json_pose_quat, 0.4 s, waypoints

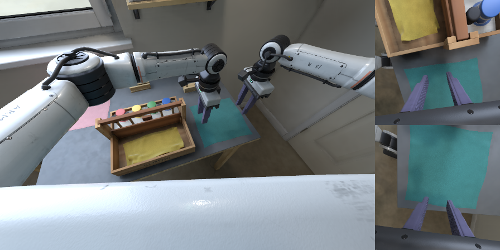R 511 -270 87, -1 1 -100, 97 23 -1, 46. L 467 -81 87, -1 1 -100, 97 22 -1, 46. Base. Head -2 58. Camera 139 -3 541, 53 -2 -85, -3 -100 0
{"right": {"position": [0.511, -0.270, 0.087], "rotation": [0.006, -0.622, -0.783, 0.000], "gripper": 0.046}, "left": {"position": [0.467, -0.081, 0.087], "rotation": [0.008, -0.623, -0.783, 0.001], "gripper": 0.046}, "base": [0.000, 0.000, 0.000], "head": [-0.034, 1.014]}

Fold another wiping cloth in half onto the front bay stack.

{"right": {"position": [0.527, -0.276, 0.045], "rotation": [0.000, -0.616, -0.788, -0.001]}, "left": {"position": [0.481, -0.089, 0.045], "rotation": [0.001, -0.619, -0.785, 0.002]}}
